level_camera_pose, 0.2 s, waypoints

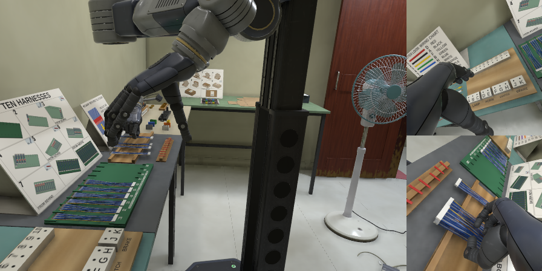R -278 372 1166, -2 100 0, 1 0 -100, 8, tips 18 30 107, 18 62 108, 7 43 66, -10 41 60, -21 40 54. L -80 136 447, 0 100 0, 98 0 19, 96, tips 15 12 123, 21 -106 124, 4 -106 125, -13 -107 122, -28 -104 102. Base. Camera 411, 1 28 96, 100 -4 0
R430593541498600500501500400008t500500500i500500500m500500500r500500500l500500500 L480534362500600500598500519096t500500500i500500500m500500500r500500500l500500500 B500500500

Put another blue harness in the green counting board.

R430593528499600500502500400006t499501498i501498499 L480534361500600500598500519096
